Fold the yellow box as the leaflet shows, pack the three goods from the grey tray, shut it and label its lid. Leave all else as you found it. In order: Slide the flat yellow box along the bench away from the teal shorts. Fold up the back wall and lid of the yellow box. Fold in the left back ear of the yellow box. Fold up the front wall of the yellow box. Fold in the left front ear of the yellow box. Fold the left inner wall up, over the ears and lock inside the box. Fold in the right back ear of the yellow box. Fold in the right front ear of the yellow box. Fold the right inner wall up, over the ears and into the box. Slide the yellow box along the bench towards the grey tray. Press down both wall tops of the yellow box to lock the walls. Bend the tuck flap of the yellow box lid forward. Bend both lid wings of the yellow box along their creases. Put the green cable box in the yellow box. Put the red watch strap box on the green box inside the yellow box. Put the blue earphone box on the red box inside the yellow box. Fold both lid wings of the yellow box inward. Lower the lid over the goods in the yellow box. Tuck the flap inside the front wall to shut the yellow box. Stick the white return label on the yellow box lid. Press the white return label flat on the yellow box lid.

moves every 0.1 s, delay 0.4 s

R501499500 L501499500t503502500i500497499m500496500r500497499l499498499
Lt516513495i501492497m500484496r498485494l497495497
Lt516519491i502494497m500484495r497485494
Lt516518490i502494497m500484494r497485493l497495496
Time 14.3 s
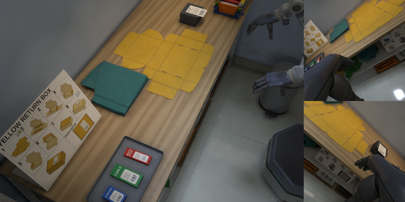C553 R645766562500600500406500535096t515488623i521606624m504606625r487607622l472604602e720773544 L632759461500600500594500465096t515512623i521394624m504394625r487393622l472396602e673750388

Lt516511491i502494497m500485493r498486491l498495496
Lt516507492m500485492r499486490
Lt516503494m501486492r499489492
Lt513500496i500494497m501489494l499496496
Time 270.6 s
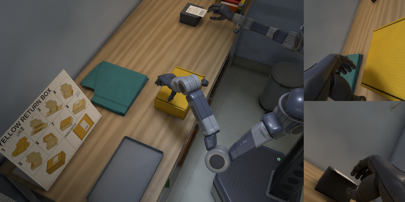C553 R591784632422547541459412523030t515525624i521569625m504569625r488570622l473572609e687766548 L520768468472596503527511404070t515496624i521411625m504411625r488410622l473410609e566761380

L502500500489512492500
L503500500489512492500
L503500501490512492500e489476518
L502500501490512492500
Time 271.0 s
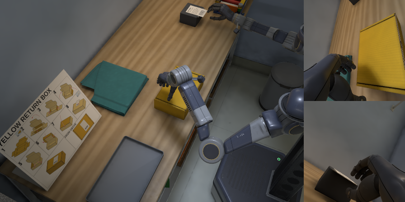C553 R591784632422547541459412523030t515525624i521569625m504569625r488570622l473572609e687766548 L521768468481598490509492401070t515496624i521411625m504411625r488410622l473410609e559752384

L502499500490511493500
L502499499494507496500
L501499499
hold
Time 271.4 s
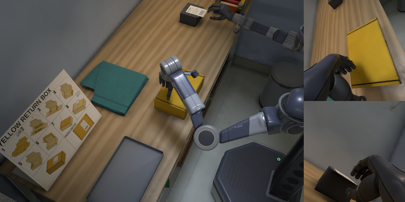C553 R591784632422547541459412523030t515525624i521569625m504569625r488570622l473572609e687766548 L522768468490597477489475404070t515496624i521411625m504411625r488410622l473410609e554742392

hold
hold
hold
R501498498 L500501498
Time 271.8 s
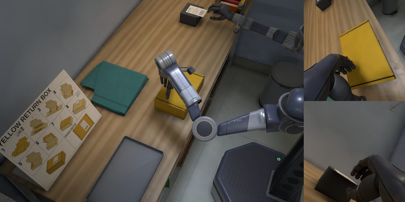C553 R591784633422547541459412523030t515525624i521569625m504569625r488570622l473572609e687766548 L523768468493595470479469407070t515496624i521411625m504411625r488410622l473410609e552737397

hold
hold
hold
R494498500t500505500i500495500m500495500r500495500l500495500
R487497502
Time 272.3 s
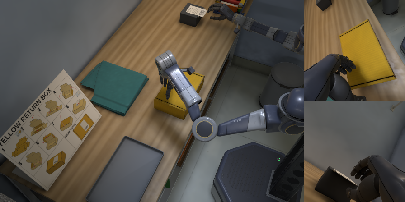C553 R591784632422547541459412523030t515525624i521569625m504569625r488570622l473572609e687766548 L522768468493595470479469407070t515496624i521411625m504411625r488410622l473410609e552737397

R485497504t500505500i500495500m500495500r500495500l500495500
R487497505t500505500i500495500m500495500r500495500l500495500
R487498505t500504500i500495500m500495500r500495500l500495500
R488498505501500500500t500504500i500495500m500495500r500495500l500495500
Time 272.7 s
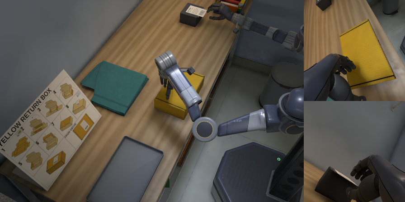C553 R590784632422547541459412523029t515525624i521569625m504569625r488569622l473572609e687766548 L522768468493595470479469407070t515496624i521411625m504411625r488410622l473410609e552737397

R493498503t500504500i500495500m500494500r500495500l500495500
Rt500504500i500495500m500494500r500495500l500495500
Rt500505500i500495500m500494500r500495500l500495500
Rt500505500i500494500m500494500r500495500l500495500
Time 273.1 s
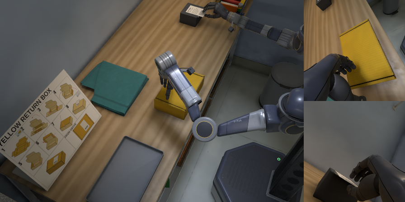C553 R583783635422547541458412523014t515532624i521561625m504561626r488561622l473564609e680764551 L522768468493595470479469407070t515496624i521411625m504411625r488410622l473410609e552737397

Rt500505500i500494500r500495500l500495500
Rt500505500m500499500r500496500l500496500
Rt500505498m500498498r500493500l500493500
Rt501511495i499495497m500496497r500495500
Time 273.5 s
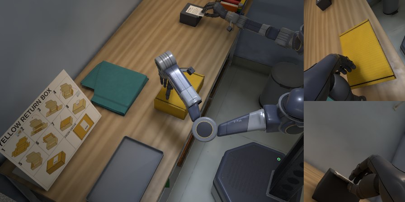C553 R582783636422547541458412522003t515537625i521555626m504554626r488556622l473558609e677763552 L522768468493595470479469407070t515496624i521411625m504411625r488410622l473410609e552737397

Rt502517493i499492496m500494497r500497499
Rt502518493i499492496r501496498
R501499498
R506494496r501496498
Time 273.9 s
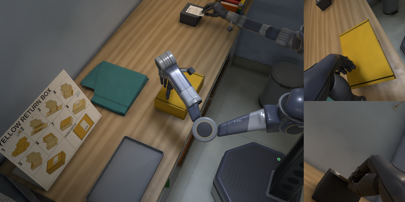C553 R582783636422547542459412522000t515538625i521552626m504553626r488551622l472553609e678763552 L522768468493595470479469407070t515496624i521411625m504411625r488410622l473410609e552737397

R511488493i500492497
R516483491t502515494i500490496
R516479490
R515475491
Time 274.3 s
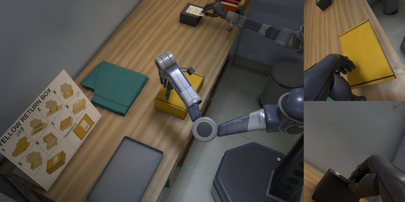C553 R582783636422547542458412522000t515540624i520552625m504552625r487550622l472549609e677763552 L522768468493595470479469407070t515496624i521411625m504411625r488410622l473410609e552737397

R514471491
R511470488
R508471484
R501477475
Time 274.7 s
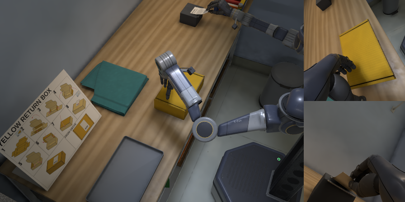C553 R588775633422547542459412522000t516542623i522552626m504552625r488546620l472549609e687764550 L523768468493595470479469407070t515496624i521411625m504411625r488410622l473410609e552737397

R495485466500499501500
R489492458
R485496453
R483498451
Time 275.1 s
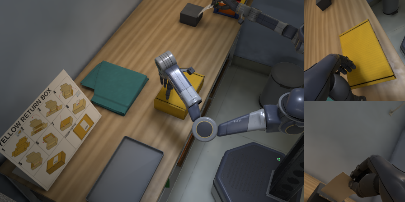C553 R592763627422547542458412522000t516542623i522552626m504552625r488546620l472549609e697761548 L522768468493595470479469407070t515496624i521411625m504411625r488410622l473410609e552737397

R483498451
R484497451
R484498451
R483498451t501513495m501494497r500501500
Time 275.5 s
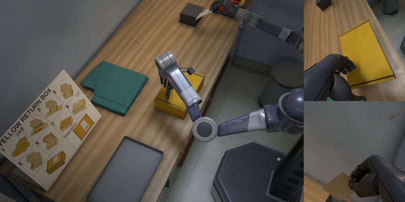C553 R587760608422547541459412522000t516542623i522552626m504552625r488546620l472549609e702766541 L522768468493595470479469407070t515496624i521411625m504411625r488410622l473410609e552737397

R483498452
R484498452
R484498451
R484498451
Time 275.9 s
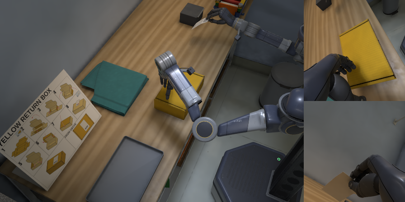C553 R579760587422547541459412522000t516542623i522552626m504552625r488546620l472549609e701775532 L522768468493595470479469407070t515496624i521411625m504411625r488410622l473410609e552737397

R484498451e481516471
R484499452e480514469
R484499452e479513464
R484499451e481509468
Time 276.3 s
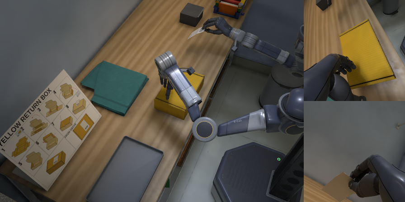C553 R572759565422547541459412522000t516542624i522552626m504552625r488547620l472549609e694784520 L522768468493595470479469407070t515496624i521411625m504411625r488410622l473410609e552737397

R484498451e485505479
R485498452e486503486
R485498452e485503483
R485499452
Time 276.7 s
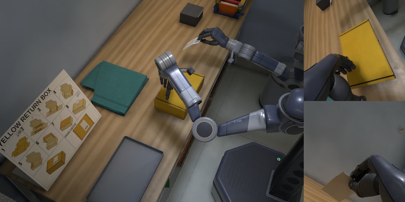C553 R564758544422547541459412522000t516542624i522552626m504552625r488547620l472549609e685791504 L522768468493595470479469407070t515496624i521411625m504411625r488410622l473410609e552737397

R484500451
R483502452
R482504454e485496460
R481507456e486494465
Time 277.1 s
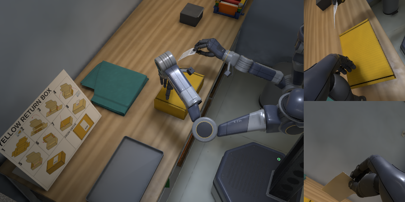C553 R556758523422547541459412522000t516542624i522552626m504552625r488547620l472549609e678793496 L522768468493595470479469407070t515496624i521411625m504411625r488410622l473410609e552737397

R482508460500499500500i498489495e487493470
R489505475
hold
R501500500
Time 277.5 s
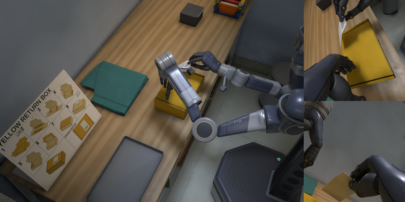C553 R548759502422547541459412522000t516542624i522552626m504552625r488547620l472549609e671792479 L522768468493595470479469407070t515496624i521411625m504411625r488410622l473410609e552737397

hold
R502501500500501500500
R501506497500503500500
R501512493500505500500
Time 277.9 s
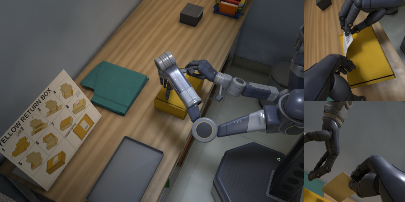C553 R544761493422547540458412522000t515542624i520552625m504551625r488547620l472549609e668790470 L522768468493595470479469407070t515496624i521411625m504411625r488410622l473410609e552737397

R503514494500505500500
R505514496
R507513497
R509513496
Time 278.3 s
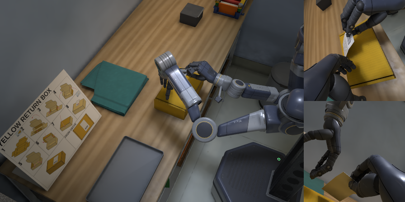C553 R544763492423547543459412523000t515542624i520552625m504551625r488547620l472549609e668790470 L522768468493595470479469407070t515496624i521411625m504411625r488410622l473410609e552737397

R509513497
R507513497 L502500503
R506513497 L509502516
R506513498 L516505531
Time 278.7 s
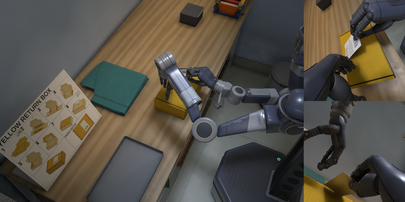C553 R546770490424547545460412525000t515542624i520552625m504551625r488547620l472549609e670791473 L522768468493595470479469407070t515496624i521411625m504411625r488410622l473410609e552737397

R505508500 L519508537
L519511536
L515515527
L510518517
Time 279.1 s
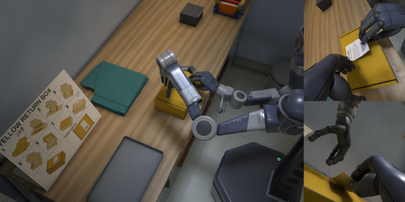C553 R548775488424547545460412524000t515542624i520552625m504551625r488547620l472549609e672792479 L523769471493595470479470407070t515496624i521411625m504411625r488410622l473410609e552737399

L506518508
L503516503
L501509500
hold
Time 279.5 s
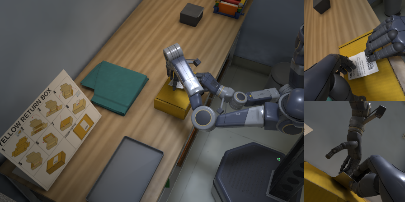C553 R549777488424547545460412525000t515542624i520552625m504551625r488547620l472549609e673793481 L531775486493595470479469407070t515496624i521411625m504411625r488410622l473410609e553738409

L500506498i501497500
Li501496500m500498501
Lm500497501
Li501495500
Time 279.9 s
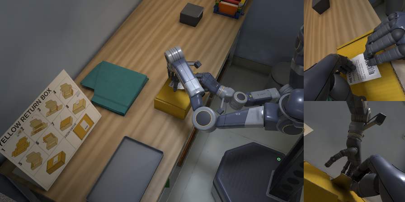C553 R549777488424547545460412524000t515541624i520551625m504552626r488547620l472549609e673793481 L532779488493596471479471407068t515496624i520413625m504412625r488410622l473410609e554741410

Li501494500m500496501
R500500501
Li501493500m500495501
hold
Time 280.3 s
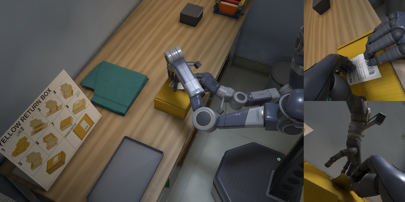C553 R549777488424547545460412524000t515541624i520551625m504552626r488547620l472549609e673793480 L532779489493596472479471407067t515496624i521413625m504413625r488410622l473410609e554741410

Li501493500
Lm499495501
Rt501506498i500495498m500496498 Li501492500
Rt501500500i500499500m500499500 Li501492499
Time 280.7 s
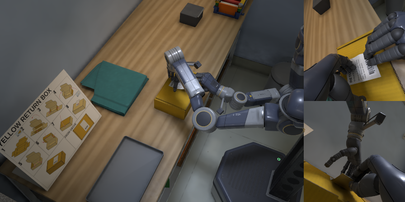C553 R549777488424547545460412524000t515541624i520551625m504552626r488547620l472549609e673793480 L532779488493596472479471406068t515496624i521413625m504412625r488410622l473410609e554741410

Rt500498500i500502500m500502500r500502500l500502500 Lm499495501
Rt500497500i500503500m500503500r500503500l500503500 Li502492499
Rt500497500i500504500m500504500r500505500l499505500 Li502492499
Rt500491500i500509500m500509500r500508500l499512501 Lm499494501
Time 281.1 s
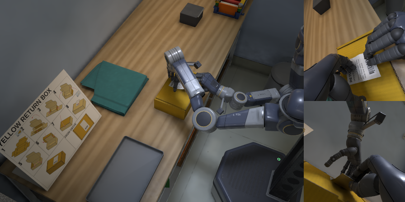C553 R549777488424547545460412524000t515541624i521551625m504552626r488547620l472549609e673793480 L532779488493596472479471406069t515496624i521412626m504411625r488410622l473410609e554741410

Rt500486500i500512500m500512500r500512500l499516501 Li502492499
Rt500485500r500510501l500513500 Li501492499
Rt500487500r500511501l501506499
Rt500492500l501504499
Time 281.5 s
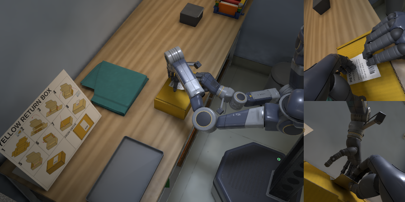C553 R549777488424547545460412525003t515538624i521555625m504556626r488551620l472552609e673793480 L532779488493596472479471407069t515496624i521412625m504411625r488410622l473410609e554741410

hold
Lm499493501
Rt500501500i500501500
Rt500502500 Li500494500
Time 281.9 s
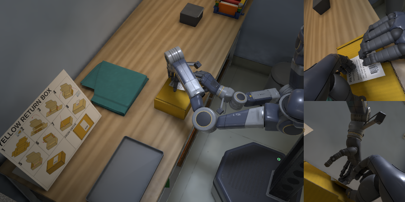C553 R549777488424547545460412525030t515522624i521566625m504567626r488564621l472566609e673793480 L532779488493596472479471407070t515496624i521410625m504411625r488410622l473410609e554741410

R505499498t500504500
R511499495t500504500
R516497494t499503500
R519494496t499503500 Lm498493500
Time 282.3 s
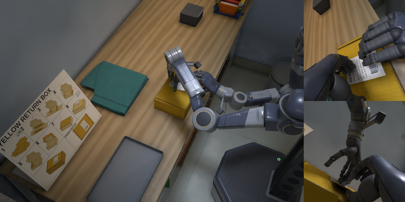C553 R549777488424547545460412525032t515520624i521566625m504567626r488567621l473569609e673793480 L532779488493596472479471407070t515496624i521410625m504411625r488410622l473410609e554741410

R520490503
R520486514 Li498495499
R518485526t499502500e504496545 L499501498i498497499
R516484532t500501500 L499491499i498498500m500496501
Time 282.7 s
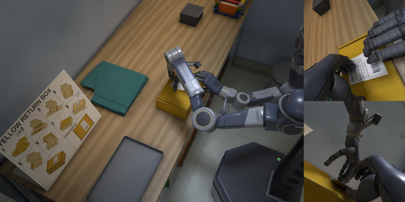C553 R553777488424547546460412525028t516524625i521567625m504567626r488567621l473569609e674793485 L533779489494596472478472407070t515496624i523410626m504411625r488410622l473410609e554741410

R513484534 L500485499i499501500
R510483532 L504486498i500504501m501503500
R507483533 L512493493i501505500m501505499
R503483535e509494513 L522500488m501505499
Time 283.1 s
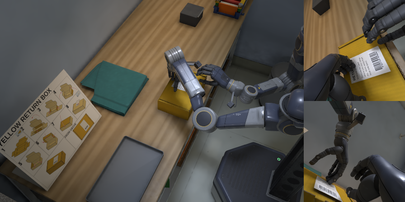C553 R561771495424547545460412524026t515526624i521567625m504567626r488567621l473569609e676793502 L532778488493596471479471407074t515496624i521406625m503406625r488410622l473410609e554741410

R499484536e508497506 L521506489
R498484536e506497505 L511511494
R499484536e504497506 L504513498
R499485536 L502513499
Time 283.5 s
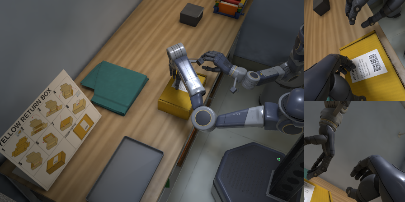C553 R565764511424547545460412525025t515527624i521567625m504567626r488567621l473569609e679789517 L535774486493595470479469407071t515496624i521410625m504408625r488410622l473410609e553739409

R499488527 L501510499
R500494512
L500500498m500499501
R500500499 L500489498i500497501m500498501
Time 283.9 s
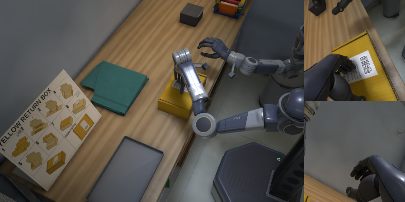C553 R564757527424547545459412525025t515527624i521567625m504567626r488567621l473569609e682787520 L540779484493595470479469407070t515496624i521411625m504410625r488410622l473410609e554743405

L502483498
L505486497i500500501
R502499499 L511494494i500501500
L520500490m500501500
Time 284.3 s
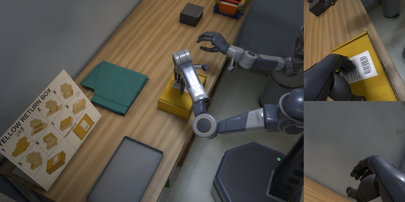C553 R563755532424547545460412525025t515527624i521567625m504567626r488567621l473569609e682786522 L540779484493595471479470407069t515496624i521411625m504411625r488410622l473410609e555744405

L520506489
L511511493e505514495
L504513498e504511499
L502513500
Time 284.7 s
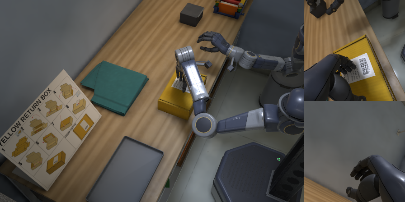C553 R563755532424547545460412525025t515527624i521567625m504567626r488567621l473569609e682786522 L543774482493595470479469407070t515496624i521411626m504410625r488410622l473410609e554742404

L500510499
L500507498m500499500
L500500498m500498500
L500488498i500498500m500497500
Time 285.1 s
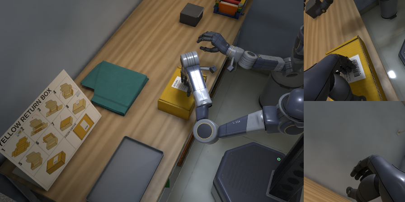C553 R563755532424547545460412525025t515527624i521567625m504567626r488567621l473569609e682786522 L548779480493595470479469407069t515496624i521411626m504411625r488410622l473410609e555747401

L498478494
L496473485m500499500
L492476475m500501500
L488482467
